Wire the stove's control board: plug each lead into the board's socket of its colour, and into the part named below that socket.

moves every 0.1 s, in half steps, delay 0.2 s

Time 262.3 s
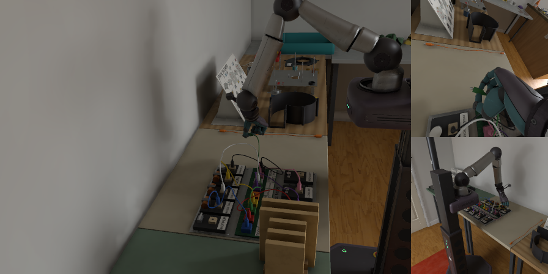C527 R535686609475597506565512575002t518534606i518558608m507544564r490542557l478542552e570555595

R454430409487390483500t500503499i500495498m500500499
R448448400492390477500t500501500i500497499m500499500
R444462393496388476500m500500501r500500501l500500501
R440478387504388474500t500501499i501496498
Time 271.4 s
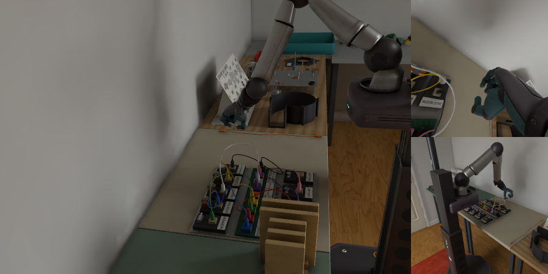C527 R521676612512597519419499558013t517527606i517567607m506544575r490540566l478539560e580549606

R520518683485570522500
R517526681489568523500
R513536678491566523500
R504548668495564522500
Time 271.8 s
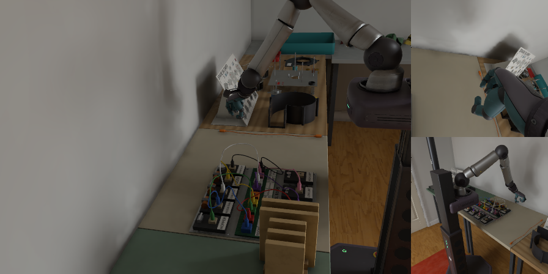C527 R524678643506600503452500588013t517527606i517567607m506544575r490540566l478539560e587554619

R498560653498560523500
R490572629502556522500
R482580600503552520500
R477584570503546518500
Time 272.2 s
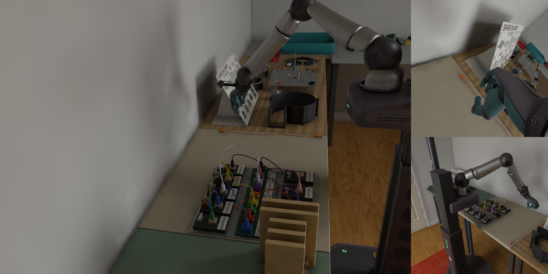C527 R524686673492600499489501599013t517527606i517567607m506544575r490540566l478539560e589568629

R474582542503536514500
R477568522502526510500
R485542506
R494516501
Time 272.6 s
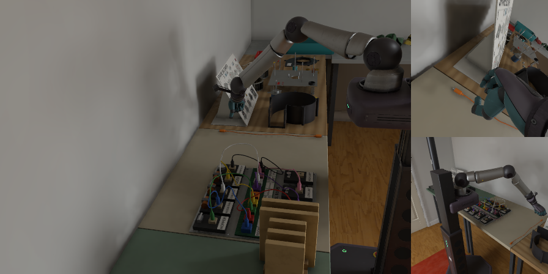C527 R520701689482598503518500598013t517527606i517567607m506544575r490540566l478539560e586589632

hold
hold
hold
hold
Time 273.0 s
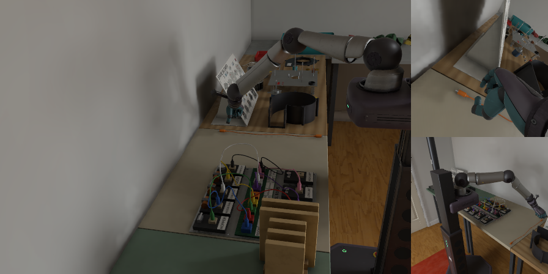C527 R518706690480598505524500597013t517527606i517567607m506544575r490540566l478539560e584597631

hold
R499498496
hold
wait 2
R486532502502500510500
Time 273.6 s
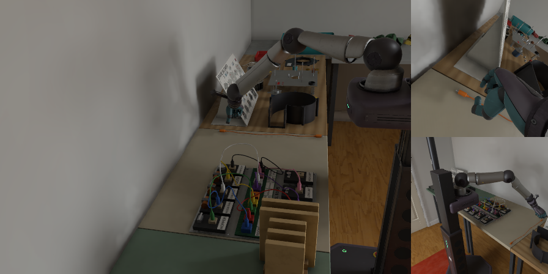C527 R518706690480598505524500597013t517527606i517567607m506544575r490540566l478539560e583597631

R470566505504500517500
R462584506505500521500
R467572506507502519500
R478550504505502513500
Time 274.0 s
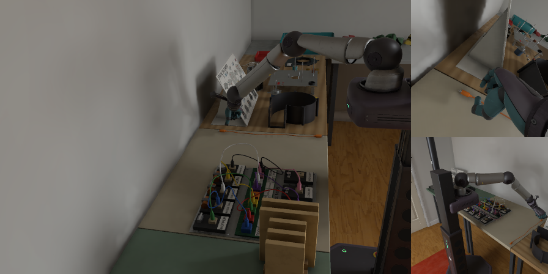C527 R515711690476597506524500597013t517527606i517567607m506544575r490540566l478539560e582602630

R492532500
R498516499
hold
hold
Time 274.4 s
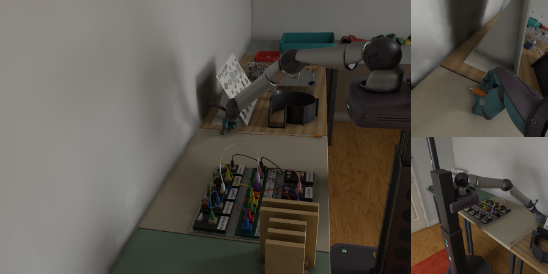C527 R510721691468594509525500597013t517527606i517567607m506544575r490540566l478539560e581616625

hold
Rt500505500i500495500
hold
hold
R502498500i501495500
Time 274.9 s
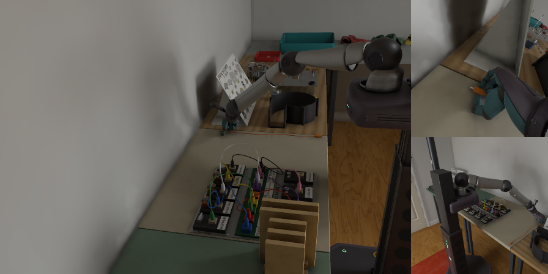C527 R510722691467594509525500597012t517528606i517566607m506544575r490540566l478539560e581617625

Ri501495500
Rt500497501
Rt500496501i500495500
Rt501500500i500499499
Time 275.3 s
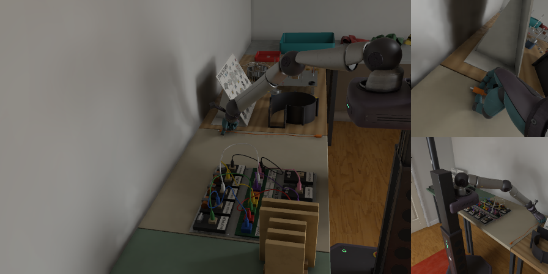C527 R510722691467594509525499597005t518532606i518560608m506543574r490540566l478539560e581617625

Rt500504499i500497498m500500498r500500498l500500498
Rm500500497r500500497l501500497
Rm500500497
Rt500503499i501497499m500500497r500500497l501501497
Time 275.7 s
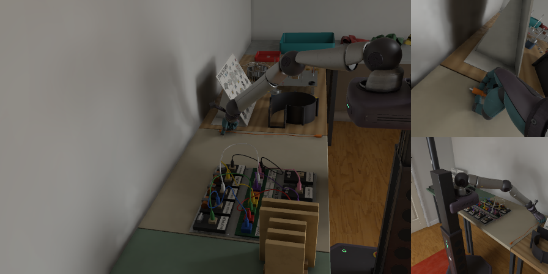C527 R510722691467594509525499597004t518531606i519558607m506543574r490540566l478539559e581617625

Rm500500497r500500497
Ri501496499m500500497l500500498
R501486498m500500497r500500497l500500498
R503466497m500500497l500500498
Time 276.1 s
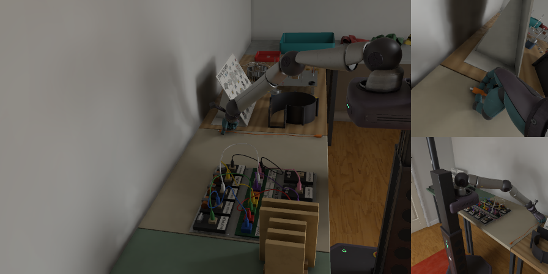C527 R510722691467594509525499597002t518533606i519558607m506544570r490540562l479540555e581617625

R503444495t500503499i500495498m500500497r500500497l500501498
R502424493500498500500m500500497r500501498l500501498
R504410484499492496500t500503498r500501498
R506394476499484490500t500504498i501495497m500501498
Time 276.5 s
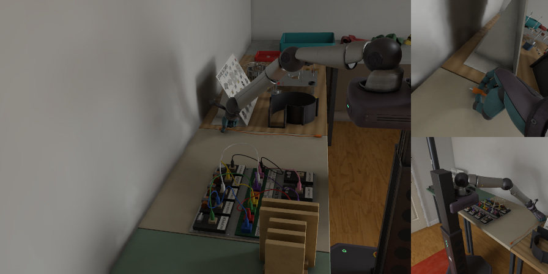C527 R510718691467594509525499597002t518533606i519558608m506544566r490540559l479540553e581612627

R510384458502474483500m500501498r500501498l500501499
R510378435502466477500i501494497
R515382405505460470500t500505497r499501499
R520392377508456467500t501506496i502493496r499501499
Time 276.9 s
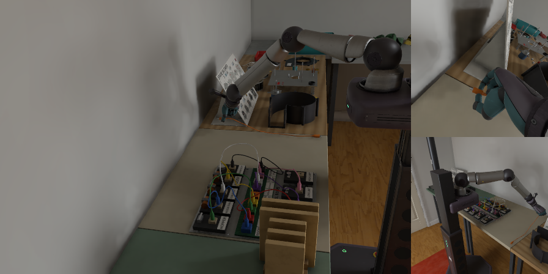C527 R511701688471596507517498599002t518533606i518557608m506544564r490541557l478541552e582592629

R524414351510452466500r499502499
R526436336514450465500t501507497i502491496
R529458330516448465500
R528472326520448464500
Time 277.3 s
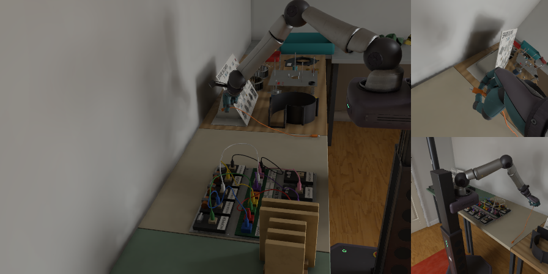C527 R515682669487599506491493599002t518534606i519557608m506545563r490542556l478542551e583567624

R527484322522446465500
R526490320525444469500
R527494322527444470500e459480413
R529498323528442472500
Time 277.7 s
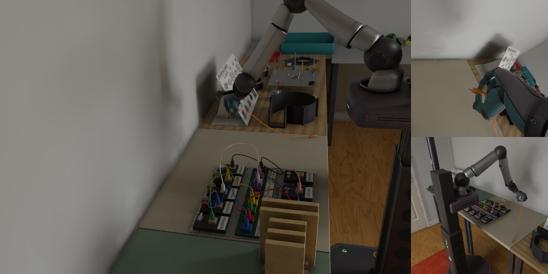C527 R520676639505599516459487590002t518534606i520557608m506545563r490543556l478542551e579554610

R527500324528442474500
R527504324529440478500
R527510324530440480500
R528520326530440482500e453536388
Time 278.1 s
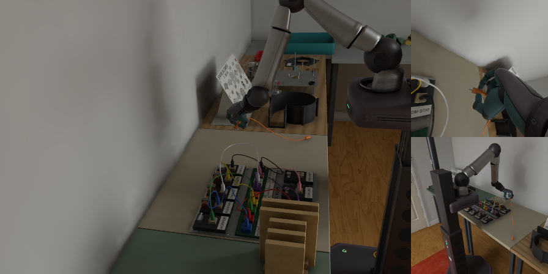C527 R525675609512593536428483567002t518534606i520557608m506545563r490543556l478542551e572551594

R525534333529442484500
R524550343528442487500
R521568365526444487500
R519582390524446490500
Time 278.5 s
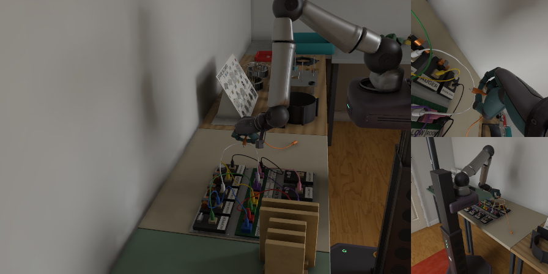C527 R528678579505583556407483534002t518534606i520557608m506545563r490543556l478542551e563556574

R515590422523450492500
R511590448519458495500
R507584469514470497500
R504574484506482499500e491578471
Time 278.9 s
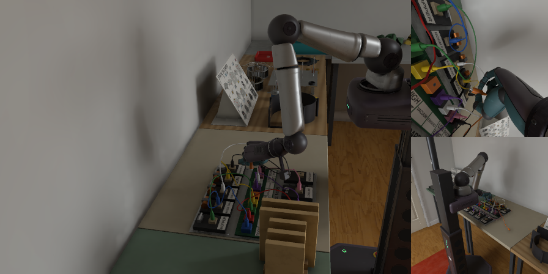C527 R531691558490573567401487499002t518534606i520557608m506545563r490543556l478542551e557571554

R503556495502492500500t500509496e492558492
Re496534499
R502510501
hold
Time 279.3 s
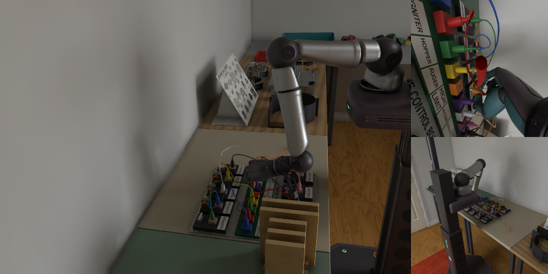C527 R531704554482569570402490485002t518534606i520557608m506545563r490543556l478542551e555585548

hold
hold
hold
hold
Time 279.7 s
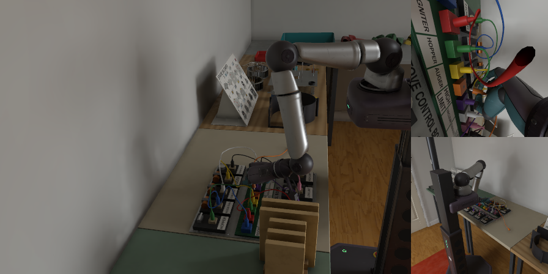C527 R531706554482569570402490485002t517534606i520557608m506545563r490543556l478542551e555587548

R503498503
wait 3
R501506498
R502514491
R503520489
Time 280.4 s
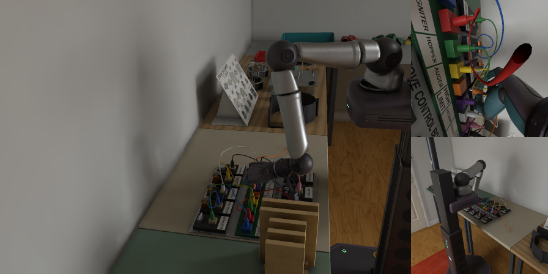C527 R531706554482569570402490485002t517534606i520557608m506545563r490543556l478542551e555587548

R503518489
R504512491
R504504491
R507500486
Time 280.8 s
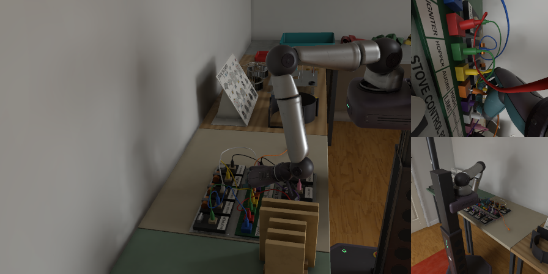C527 R531709552482569570402490485002t517534606i520557608m506545563r490543556l478542551e555590546

R510500483
R509500485
hold
hold
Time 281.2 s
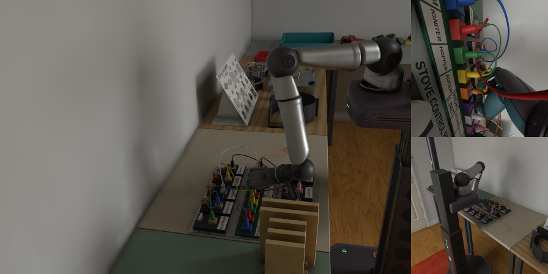C527 R532709550482569570402489485002t516534606i520557608m506545563r490543556l478542551e555591545

hold
hold
R505500497t504515492i502485491m500500501r500499501l501499501
Rt505524485i504478484
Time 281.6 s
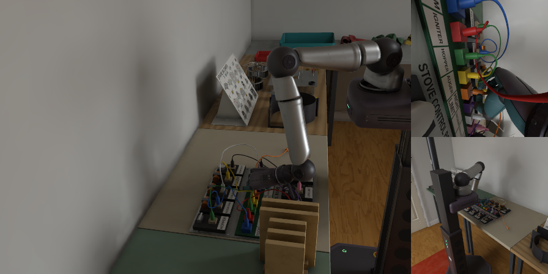C527 R532709550482569570402489485002t516534606i520557608m506545563r490543556l478542551e555591545

R505502497t505527481i505475480r500500501
R505504497r500501500
R503512497t506527481i507474479m500500499r500501499l500501499
R503520497
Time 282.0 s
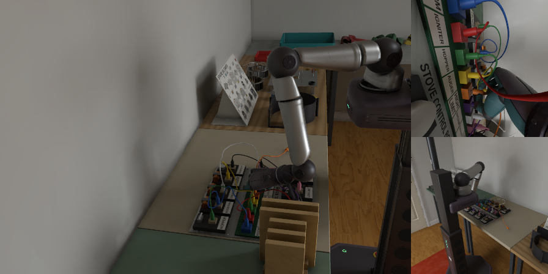C527 R532709549482569570402489485001t516535606i518557609m506545564r490542557l479541552e555591544

R503522497504500501500
R504522499
R504520501500498498500
R505516503491498498500
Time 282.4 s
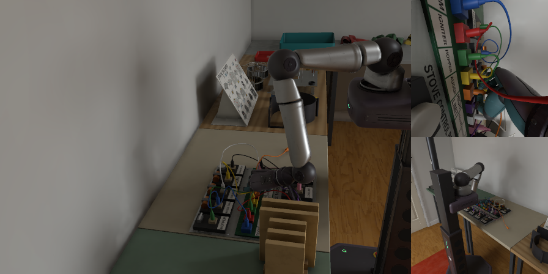C527 R532711549481568571402488485001t514535606i518558609m506545563r490543556l478542551e556593544

R505512503493500498500
R504512501500500498500
R504506501
R504502501
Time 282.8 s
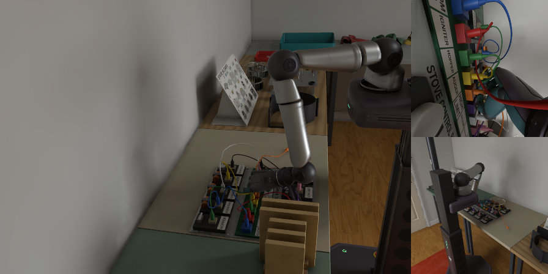C527 R532712549481570569402488485001t514535606i518558609m506545563r490543556l478542551e555593544

R504500501
R504498501
hold
R504498501t507527480i507473478
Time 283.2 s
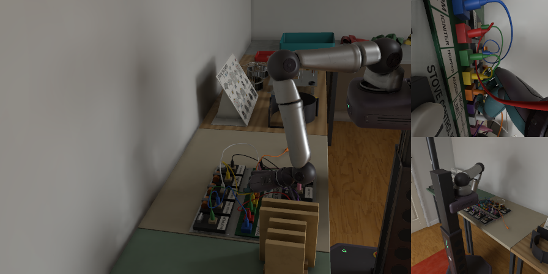C527 R532712549481569569402489484001t514535606i518557609m506545563r490543556l478542551e556593544

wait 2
Rt506525483i506476481m500500501l500499501
Rt505514492i503487490m500499505r500500503l501498503
Rt503498498i500503497m500500506r500498505l501498506
R504500501t503492501i499509499m500498508r500497508l501498507
Rt502490501i498510499m500500507r500498507
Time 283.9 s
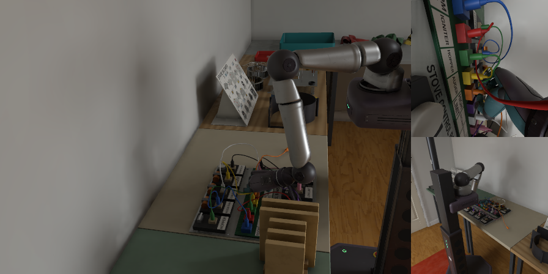C527 R532711549481569570402489484001t515535607i518558609m506544565r490543557l478541553e556593544

Ri499509500m500499504r500499506l500499503
Rt500497500m500500503r500500504
Rt500501499i500503500m500501503r500500504l500500501
R502490500502498500500m500501503
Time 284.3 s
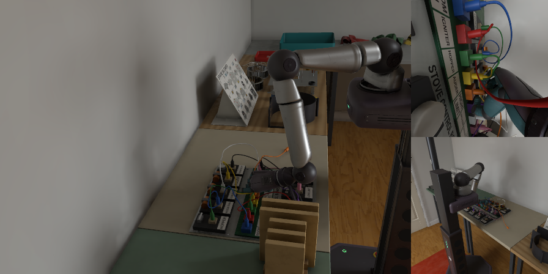C527 R533711548481569569402489484015t517526607i517568607m506543572r490540565l479539559e556593543

R504470493502494500500i499500500m500501504
R507446486498486499500i500499500
R511426479490476494500i500497500m500500499r500500499
R516410481484468486500r500500498e511382545
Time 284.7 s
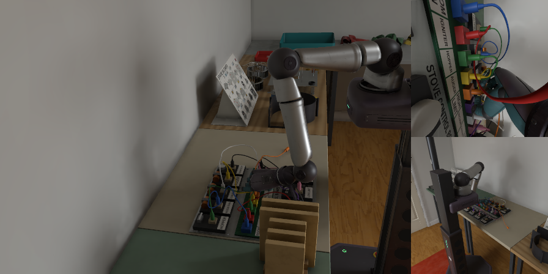C527 R533709548480569570402490482015t517527606i517570607m506544576r490540569l478539560e556591543

R520394491475462475500
R530386513471460466500i500499500r500500498
R541384547467458459500i500499500r500500499
R551402578470458456500
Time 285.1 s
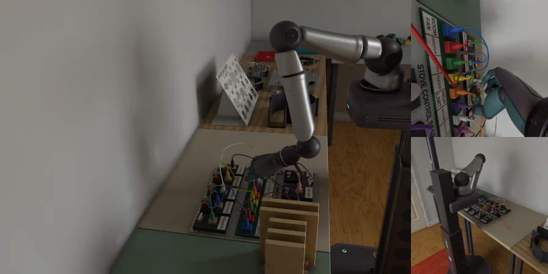C527 R535693544475578557407496464013t517528606i517567607m506544574r490540567l478539560e558573549

R550430599475456457500
R550456605477458460500
R545474610482458461500
R543484613484456463500
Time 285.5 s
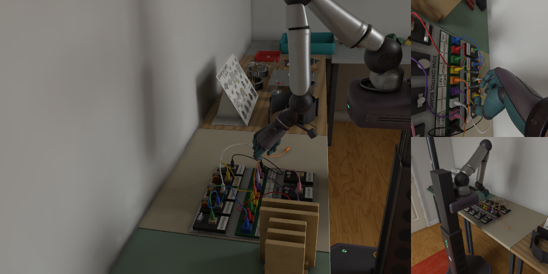C527 R543678556484592537420510441013t517528606i517567607m506544574r490540566l478539560e572544575

R540490618486454462500
R541494628488450462500e623544690
R545498643490442459500e620566670
R552506654489432457500e600582640
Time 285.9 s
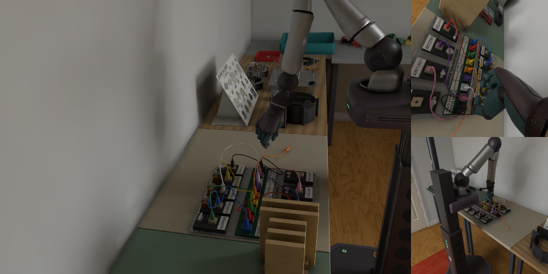C527 R551676574497597526442519421013t517528606i517567607m506544574r490540566l478539560e589539606

R557522659490424459500
R560544654490418461500
R558570640489414464500
R555592620489412466500
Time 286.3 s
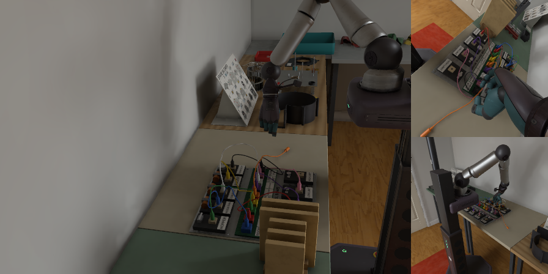C527 R560677600511597522484524404013t517528606i517567607m506544574r490540566l478539560e607551631

R550606599488410470500
R542608576489412472500
R535604557489416472500
R529596542491424473500
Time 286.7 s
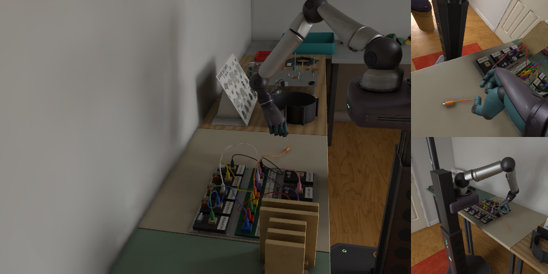C527 R570693621517596523539515409013t517528606i517567607m506544574r490540566l478539560e604570639

R524586531495438479500
R518566522496456484500
R511540512498476492500
hold
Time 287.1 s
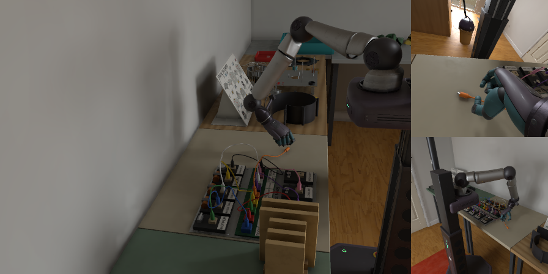C527 R575709628521594526575502434013t517528606i517567607m506544574r490540566l478539560e592587636

hold
hold
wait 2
R501500498
R501500496
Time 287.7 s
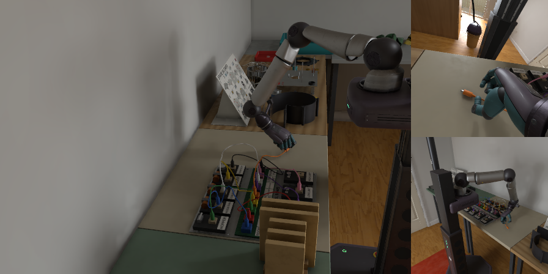C527 R576712630521594527579499439013t517528606i517567607m506544574r490540566l478539560e589592635

hold
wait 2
R509518510
R515538519502498500500
R521546526
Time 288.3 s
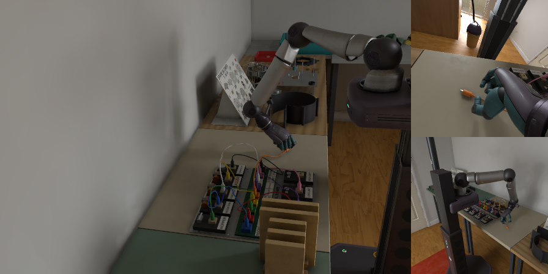C527 R576713629521594527579499439013t517528606i517567607m506544574r490540566l478539560e589592635

R518540522e510534506
R512530514500500502500
R506522507
R502512501
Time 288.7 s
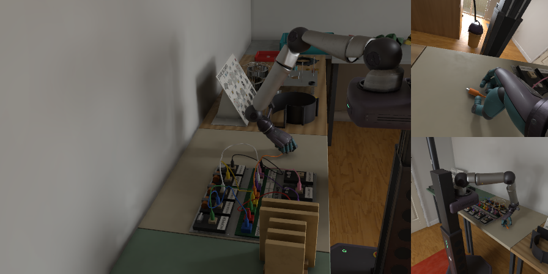C527 R578719633521594528580500440013t517528606i517567607m506544574r490540566l478539560e589598635

hold
hold
Rt500504500i501495500
hold
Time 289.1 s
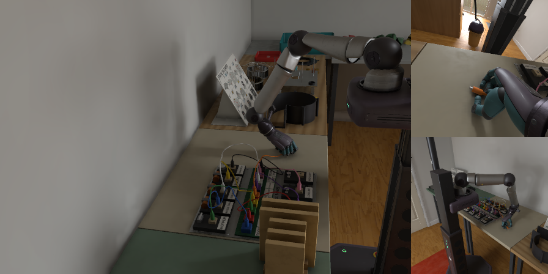C527 R579722634521594528580500440013t518528606i517567607m506544574r490540566l478539560e590600636

hold
Rt500503500i500495500
Ri500495500
hold
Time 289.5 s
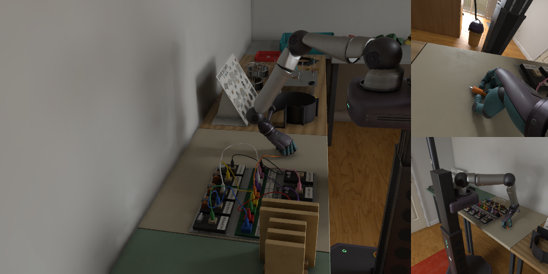C527 R579722634521594528580500440007t518531606i518562608m506544574r490540566l478539560e590600636

Ri500500501
Rt500501499i500498499r500500499
Rt500504498i501495497m500500497r500500497l501500497
Rt500506497i501493496
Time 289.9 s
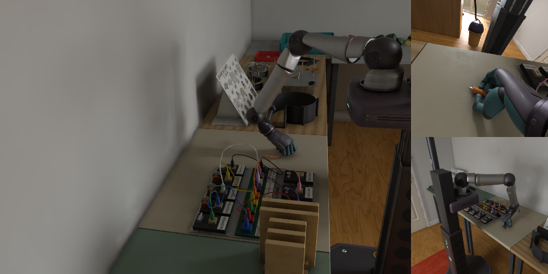C527 R579722634521594527580500440004t518532606i518559608m506544574r490540566l478539560e590600636

Rt500504498i501495497m500500497r500500497
Rt500503499i500496499m500500497r500500497l501500497
Rt500502500i500497500m500500497
Rm500500497r500500497
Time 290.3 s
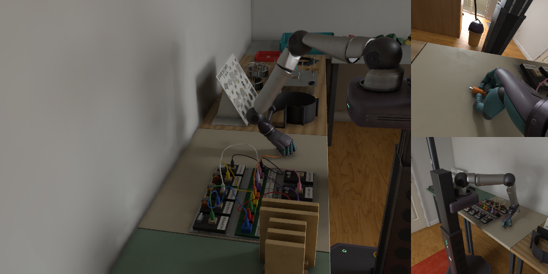C527 R579722634521594527580500440002t518534605i518558607m506544571r490540563l479539557e590600636

R501496498m500500497l500501498
R501482489t501503499i501496498m500500497r500501498
R500466477t501502499r500501498
R499446465495506505500m500501498l500501499
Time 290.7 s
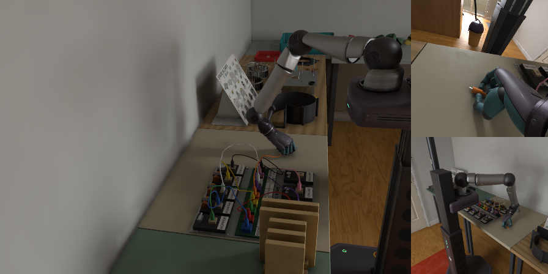C527 R579722634521594527580500440002t518534606i518558608m506544567r490540560l479540554e590600636

R501434454490510511500m500501499r500501499
R503420446485518522500
R502410435483526531500t500503498r499501499
R503398423486532543500t500504498i501495498m500500499l500501499e603390533
